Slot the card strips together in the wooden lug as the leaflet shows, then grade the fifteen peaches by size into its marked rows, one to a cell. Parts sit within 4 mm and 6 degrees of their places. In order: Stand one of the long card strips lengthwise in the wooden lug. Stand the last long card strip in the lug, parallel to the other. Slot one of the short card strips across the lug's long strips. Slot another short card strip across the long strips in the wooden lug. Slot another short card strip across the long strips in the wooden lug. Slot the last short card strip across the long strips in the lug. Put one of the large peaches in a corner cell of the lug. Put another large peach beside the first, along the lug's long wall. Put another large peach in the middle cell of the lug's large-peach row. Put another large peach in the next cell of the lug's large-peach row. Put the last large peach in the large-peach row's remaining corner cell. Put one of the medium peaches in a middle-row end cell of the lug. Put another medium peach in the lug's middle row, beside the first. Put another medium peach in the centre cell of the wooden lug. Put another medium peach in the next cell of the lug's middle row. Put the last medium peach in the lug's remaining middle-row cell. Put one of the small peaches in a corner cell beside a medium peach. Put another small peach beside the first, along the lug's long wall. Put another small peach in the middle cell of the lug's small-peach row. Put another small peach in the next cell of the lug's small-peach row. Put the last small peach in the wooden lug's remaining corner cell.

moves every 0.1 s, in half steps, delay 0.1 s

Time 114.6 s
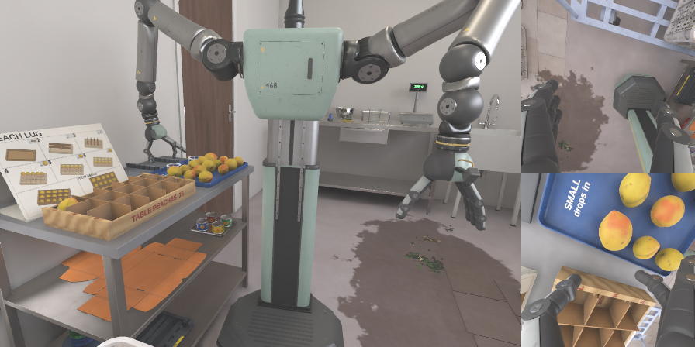C516 R396577578523597504596477516074t500453645i523598633m500545646r477603629e400434550 L598566400500600500402500519126t500576645i523426647m500426647r477426647e638442439

R529512563
R517524536500502500500
R508526517i500504496
R503514505i500506494
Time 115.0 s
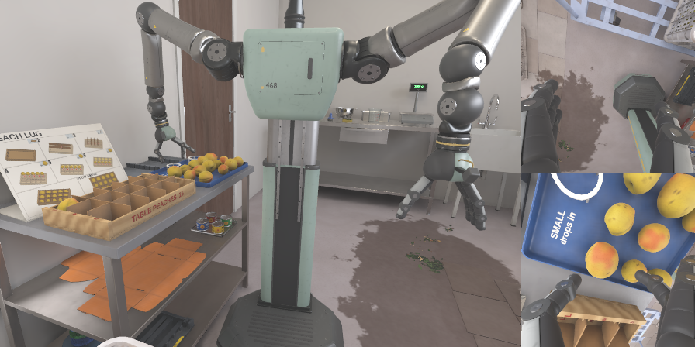C516 R402581589524597503596476515074t500453645i523598633m500545646r477603629e399439555 L598565400500600500402500519126t500576645i523426647m500426647r477426647e638442439

hold
hold
Ri500504496
hold
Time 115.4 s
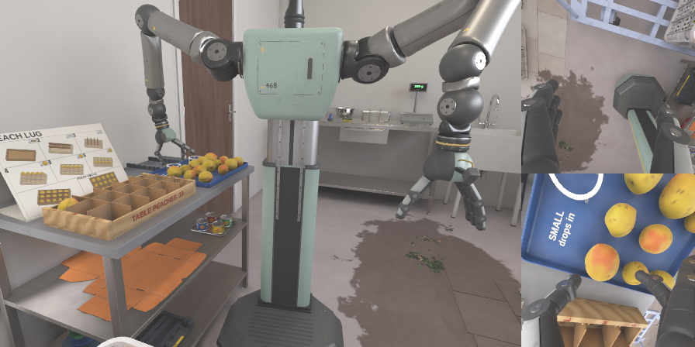C516 R402582589524597504596476515074t500453645i523599633m500545646r477603629e398441555 L598566400500600500402500519126t500576645i523426647m500426647r477426647e638442439

hold
R499502504
hold
Ri500504496
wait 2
R499512502
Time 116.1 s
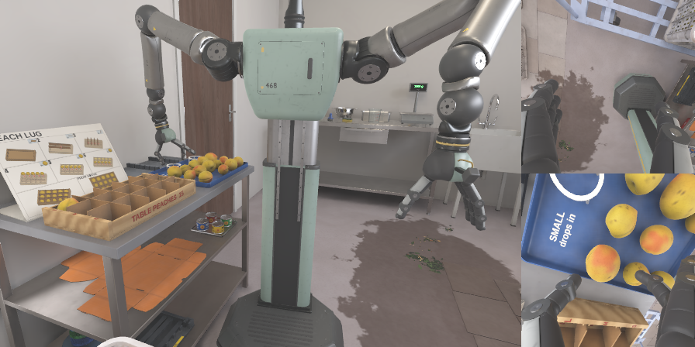C516 R401582589524597504596476515074t500453645i523598633m500545646r477603629e398441555 L598566400500600500402500519126t500576645i523426647m500426647r477426647e638442439

R499526502i500504496
R502540501
R503546503t500501500m500498500e485544509
R507542504t500504500m500495500e489538510
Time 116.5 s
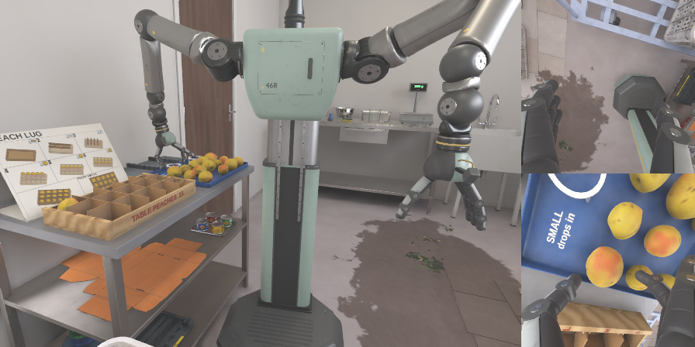C516 R401587589524597504596476515074t500453645i523598633m500545646r477603629e396446556 L598566400500600500402500519126t500576645i523426647m500426647r477426647e638442439

R507530504t500508500m500491500
R508514502t500511500m500489500
R504504501t500511500m500489500
Rt500501500m500497500
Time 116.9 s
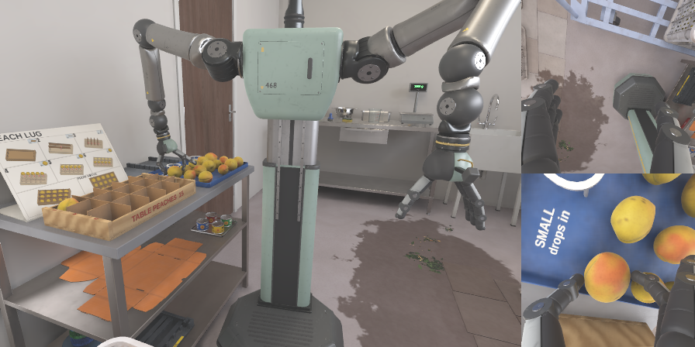C516 R402594589524597504596476515062t500459645i523598633m500538647r477603629e394452557 L598565400500600500402500519126t500576645i523426647m500426647r477426647e638442439

Rt500505499i500503498m500489498r500496503
Rt500510498i500499501m500481496r500494505
Rt500513498i500496503m500479496r500494505
Rt500515498i500493505m500479496r500494505
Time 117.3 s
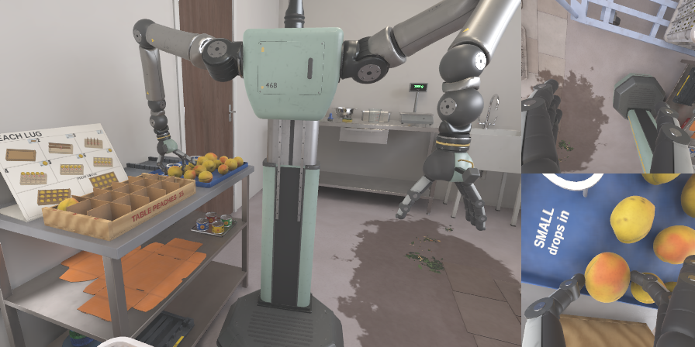C516 R402594589524597504596476515059t500459645i523599633m500536646r477600631e394453557 L598566400500600500402500519126t500576645i523426647m500426647r477426647e638442439

R501498502i500493505m500479496r500494505
R499482502i500493504r500493505
R500462500i500493504r500493504
R501436498i500493504r500493504
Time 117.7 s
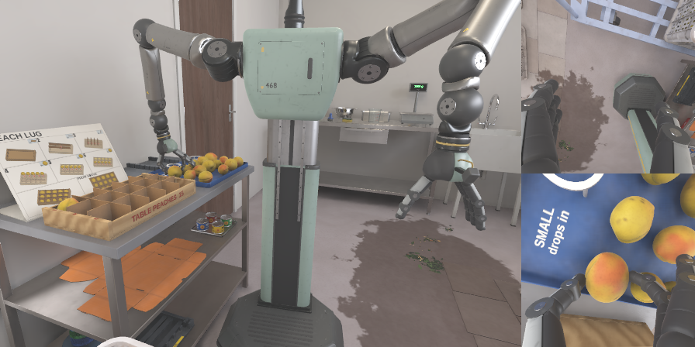C516 R402592589524597504596476515056t500461645i523589639m500534646r477592638e395449557 L598565400500600500402500519126t500576645i523426647m500426647r477426647e638442439

R499418489i500493504r500493504
R489416470500498500500i500493504r500493504
R478426449i500494503r500493504e529430470
R467450429500498500500e520448470
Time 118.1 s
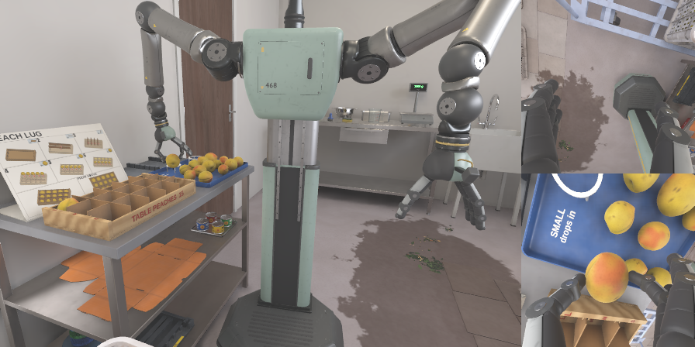C516 R400575585523597504596476516056t500461645i523582644m500534646r477583643e401432551 L598565400500600499402500519126t500576645i523426647m500426647r477426647e638441439

R459474413i500497501r500496502e508470469
R455490405498496499500e499484471
R455496403
R457498404500498500500
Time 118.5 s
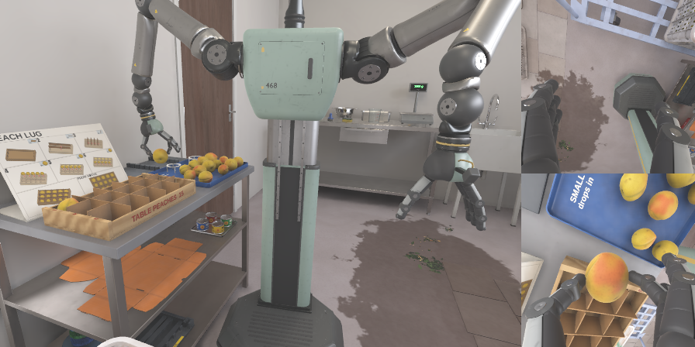C516 R391570565523597505595476518056t500461645i523578645m500534646r477579645e402428545 L598566400500600500402500519126t500576645i523426647m500426647r477426647e638442439

R457500404500498500500
R455500403498496499500
R455498403
R455498403499498502500
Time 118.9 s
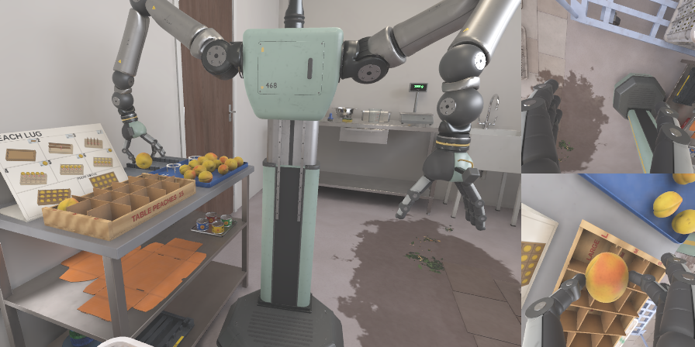C516 R381570543524597505595476520056t500461645i523578645m500534646r477579645e399429539 L598566400500600500402500519126t500576645i523426647m500426647r477426647e638442439

R457500404499496502500
R456498401
R456498401500496500500
R457498404
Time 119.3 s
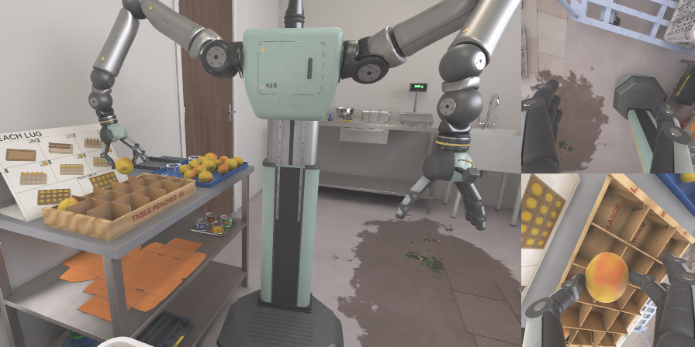C516 R370570521523597506595477522056t500461645i523578645m500534646r477579645e394435533 L598565400500600500402500519126t500576645i523426647m500426647r477426647e638441439

R457500406499498502500
R459502406498496501500
R463510414
R471532437499498502500
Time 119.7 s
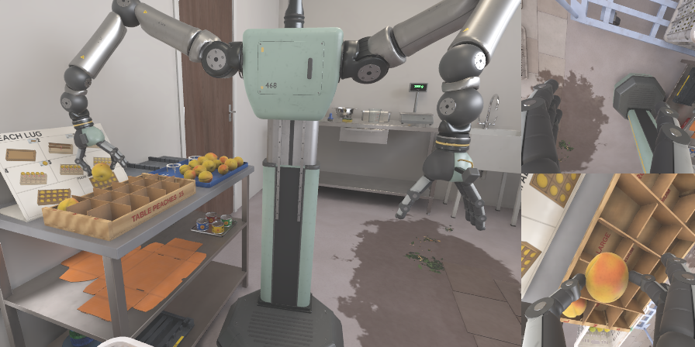C516 R361571500523597506594477525056t500461645i523578645m500534646r477579645e388444525 L598565400500600500402500519126t500576645i523426647m500426647r477426647e638441439

R484554460
R496566482
R504564499
R509548504
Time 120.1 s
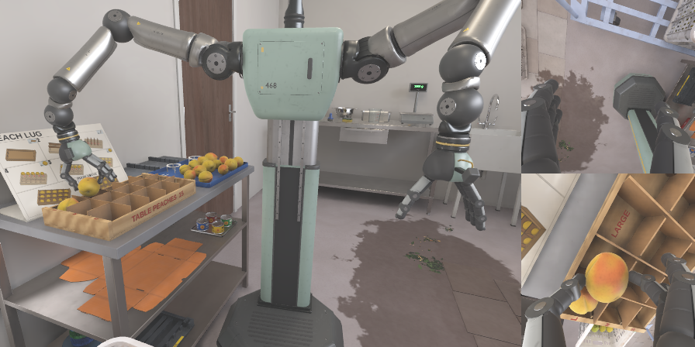C516 R357584492523597506594477525056t500461645i523578645m500534646r477579645e383458522 L598566400500600500402500519126t500576645i523426647m500426647r477426647e638441439

R509530504
R507514504
R503504503
hold
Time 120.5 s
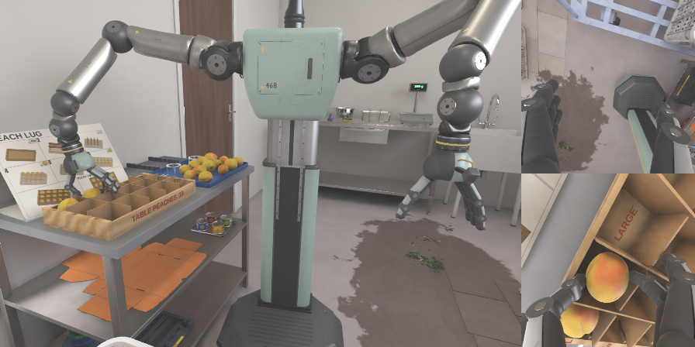C516 R359590493522597506594477525055t500462645i523578645m500535647r477579645e383461522 L598566400500600500402500519126t500576645i523426647m500426647r477426647e638441439

hold
R501498502501500498500t500507499m500490498
Rt500499500m500499500
Rm500501500
Rt500499500
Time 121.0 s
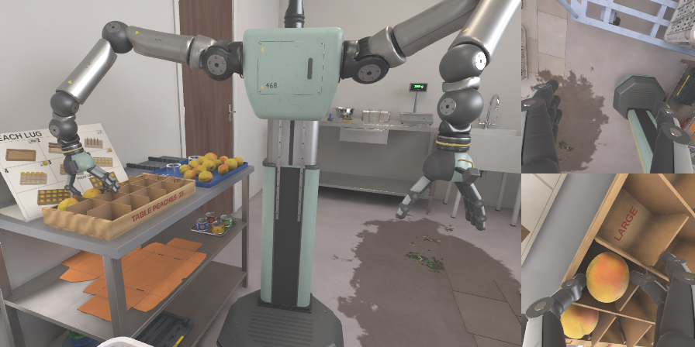C516 R359590493522597506594477525057t500462645i523578645m500536647r477579645e382461522 L598566400500600500402500519126t500576645i523426647m500426647r477426647e638441439

Rt500498500m500501500
Rt500497500m500502500
Rt500496500m500502500
Rt500495500
Rt500495500
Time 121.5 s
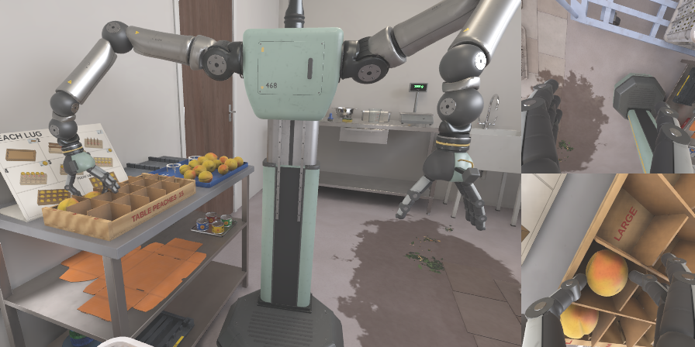C516 R359590493523597506594477525058t500461645i523578645m500537647r477579645e382461522 L598566400500600500402500519126t500576645i523426647m500426647r477426647e638441439

Rt500495500
Rt500494500
R499500502
hold
hold
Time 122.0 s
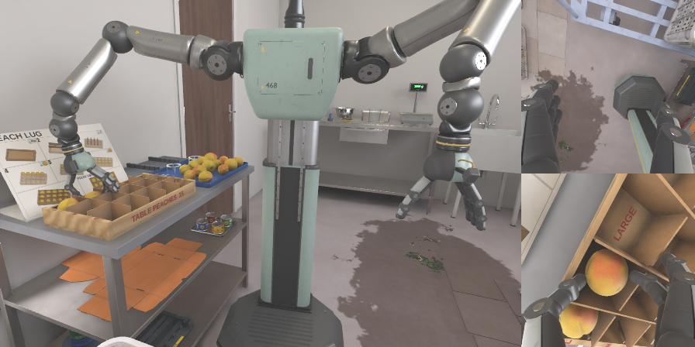C516 R359590493522597506594477525059t500461644i523578645m500537647r477579645e382461522 L598566400500600500402500519126t500576645i523426647m500426647r477426647e638441439

Rt500493501
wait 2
R499498502t500494500 L499496502
R498488501t500495500e500494500 L499486502e497486497
R498474501e498478499 L499470502e497470497
R499458502t500498499e500462500 L501458502e499460498
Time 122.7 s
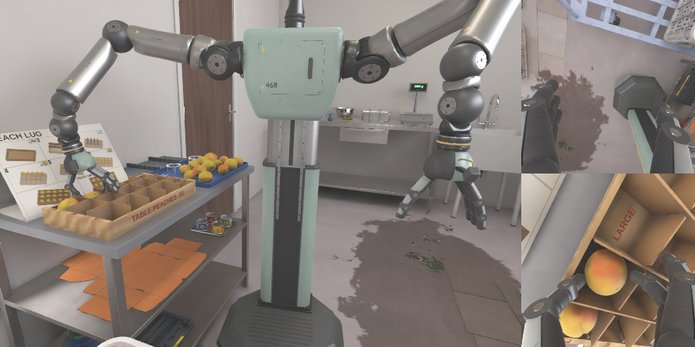C516 R359588493523597506594477525061t500458645i523578645m500537647r477579645e382459522 L598563400500600500402500519126t500576645i523426647m500426647r477426647e638438439

R503446503t500501500i500507497m500502500r500507497e502450501 L503448503e499454502
R504444501t500503500i500514492r500514492e502448499 L503448503e499454502
R504450501i500514492r500514492e501456498 L503454503e498458499
R503458503i500513491r500512492e500462500 L502460501e497460497
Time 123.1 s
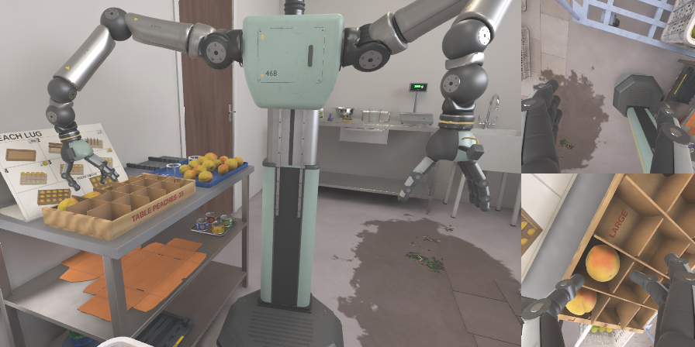C516 R359577493523597506594477525063t500458644i523586641m500538647r477587641e383448522 L598552400500600499402500519126t500576645i523426647m500426647r477426647e638428440

R501462502i500511492r500511492e500464500 L502464501e497462495
R501460502t500501500i500509493r500508493e500464500 L501462502e497462495
R501460502r500506495e498464499 L501462502e497462495
R503470503i500504497r500503497e498474499 L503472503e496468493
